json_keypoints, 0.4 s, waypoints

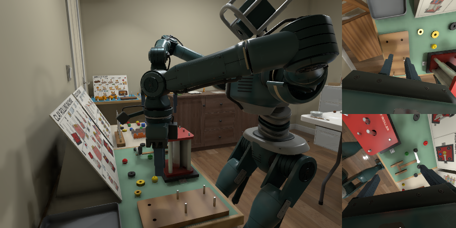R 427 -66 202, 0 1 -100, 98 -21 0, 110. L 512 261 125, -1 0 -100, -35 -94 0, 32. Base. Camera 633 746 372, -29 -93 -22, -95 30 -1
{"right": {"points": [426.7, -66.8, 322.3, 363.2, -52.9, 202.3, 490.5, -79.6, 202.3]}, "left": {"points": [513.3, 261.0, 245.3, 503.0, 237.0, 125.3, 521.4, 285.6, 125.3]}, "base": [0.0, 0.0, 0.000]}

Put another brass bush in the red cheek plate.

{"right": {"points": [447.5, -191.3, 337.5, 387.9, -163.8, 217.8, 506.5, -217.0, 217.2]}, "left": {"points": [553.7, 182.3, 173.0, 541.3, 159.9, 52.9, 566.0, 205.6, 53.1]}, "base": [-0.1, 0.0, 0.000]}
